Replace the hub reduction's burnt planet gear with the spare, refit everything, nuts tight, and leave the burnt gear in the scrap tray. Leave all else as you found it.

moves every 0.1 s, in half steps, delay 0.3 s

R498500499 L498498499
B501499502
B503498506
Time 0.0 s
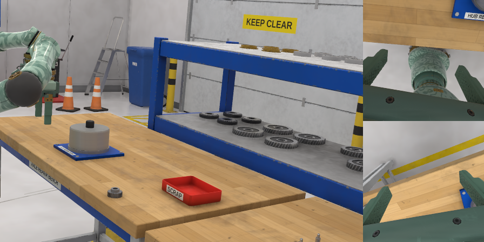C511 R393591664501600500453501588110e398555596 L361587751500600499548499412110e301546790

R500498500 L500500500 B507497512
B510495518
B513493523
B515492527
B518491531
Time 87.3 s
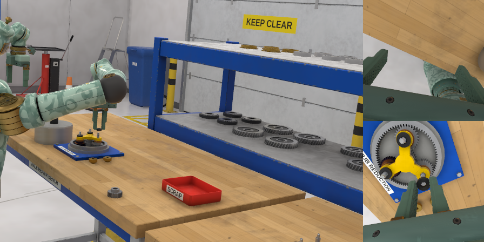C511 R431610734500600500592500540020e448560664 L327587818500600500577500436110e261554797

R573556456
R562558463
R543558473
R526554483e504518484
R511540493
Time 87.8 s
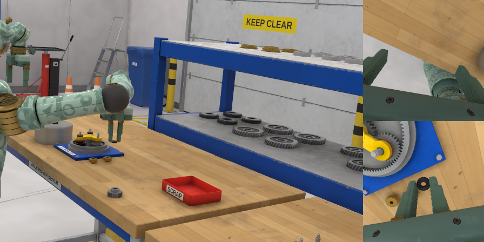C511 R448622723499600500592501540020e451568651 L328587818500600500577500436110e261554797

R500526498
R498514500
hold
hold
hold
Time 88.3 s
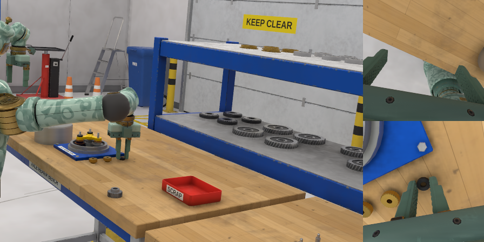C511 R453633720500600500592500540020e452572649 L327587818500600500577500436110e261554797

R500504500500500500515
hold
hold
hold
R498486500
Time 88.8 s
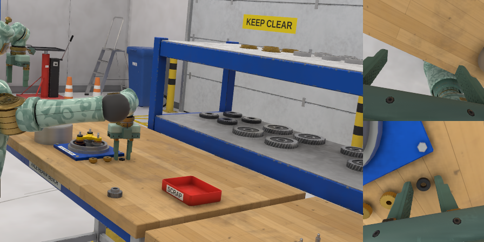C511 R453634721499600500592501540035e452572649 L328587818500600500577500436110e261555797

R496464500
R481444504
R460428512
R444424518
R431430521
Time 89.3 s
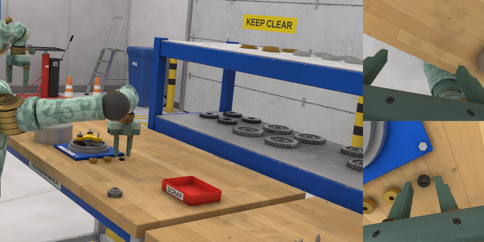C511 R451627721500600500592500540035e451569649 L328587818500600500577500436110e261554797

R421438522
R415446525
R411456526
R409468526
R415492525
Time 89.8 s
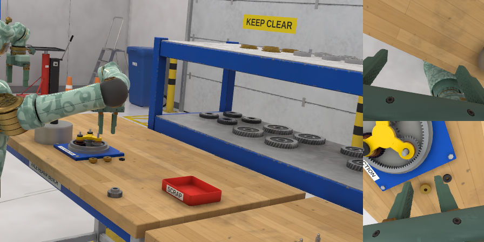C511 R432609727500600500592500540035e448560657 L328587818500600500577500436110e261554797

R429520520
R452540513
R479550506
R494546501
R500532498
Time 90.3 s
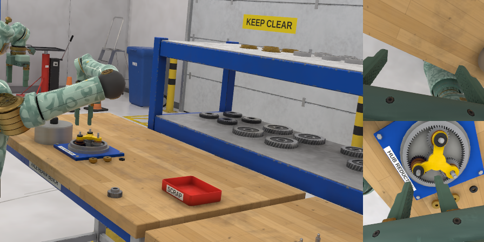C511 R412609733501600500592500540035e446558670 L327587818500600500577500436110e261554797

R500518498
hold
hold
hold
hold
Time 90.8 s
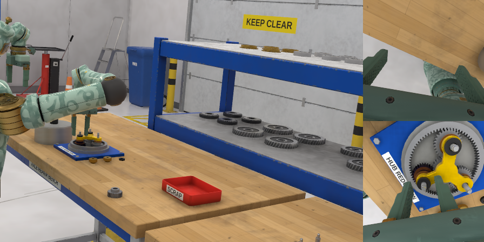C511 R411617733500600500592500540035e447563671 L328587818500600500577500436110e261554797

R500500500500500500465
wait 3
R498496498
R498478498
R500456498
R502442496
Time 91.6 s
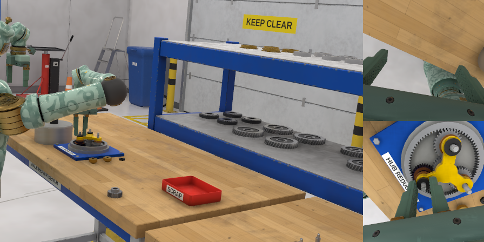C511 R411617733500600500592500540020e447563671 L328587818500600500577500436110e261554797

R507440491
R526460469
R544484444
R556510432
R560528430
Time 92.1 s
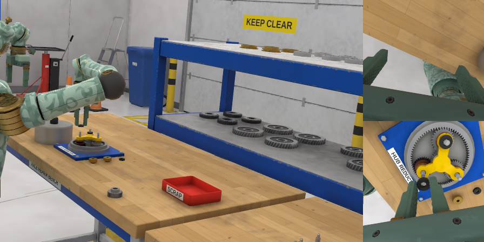C511 R414604730500600500592500540020e446556666 L327587818500600500577500436110e261554797

R560540430
R558546430
R556552434
R551556439
R542558446
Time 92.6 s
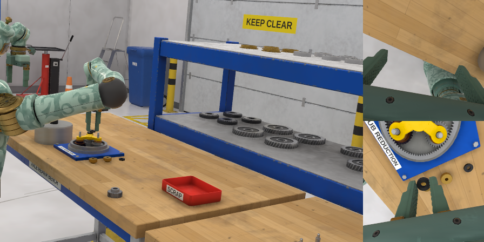C511 R430612711499600500592500540020e450564642 L328587818500600500577500436110e261555797

R535556456
R524552468
R514544483
R507534493
R500524496
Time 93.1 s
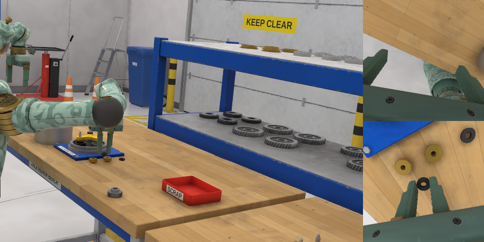C511 R440628698499600500592501540020e449575627 L328587818500600500577500436110e261554797

R498512498
hold
hold
R498506500500500500515
hold
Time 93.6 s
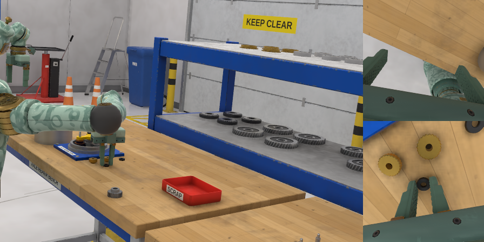C511 R441633697500600500592500540020e449577626 L327587818500600500577500436110e261554797

R500502500
hold
R500494500
R498478502
R495458510e502474514
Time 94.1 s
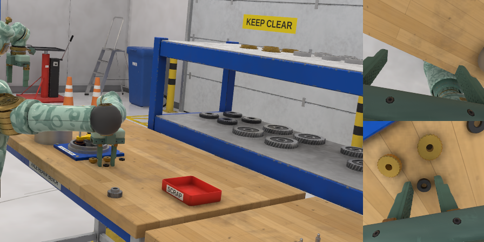C511 R441634697500600500592500540035e449577626 L328587818500600500577500436110e261554797

R484444532
R474438555
R466440569
R464444574
R463450576
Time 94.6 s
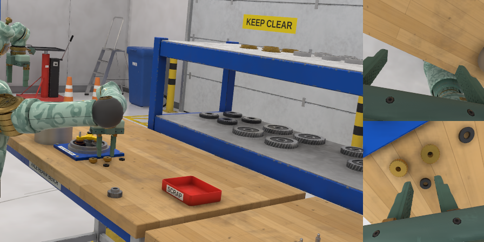C511 R437621706500600500592500540035e450570633 L328587818500600500577500436110e261555797

R461454582
R459460582
R459466584
R458474586
R460486586
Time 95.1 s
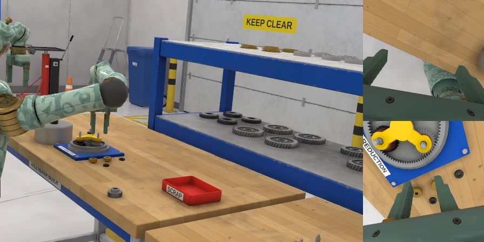C511 R428609726500600499592500540035e448560658 L328587818500600500577500436110e261555797

R466508573
R474530557
R486544533
R497548510
R500538498
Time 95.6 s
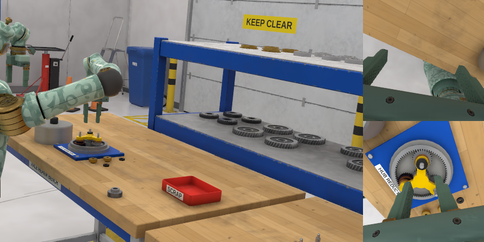C511 R418610748500600499592500540035e442558680 L328587818500600500577500436110e261555797

R500526498
R500514500
hold
hold
hold
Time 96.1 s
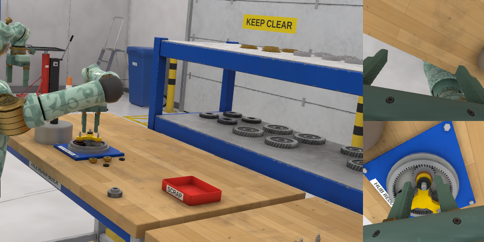C511 R418617749500600500592500540035e443563682 L328587818500600500577500436110e261555797

hold
R500498498500500500465
hold
hold
hold
R498494500
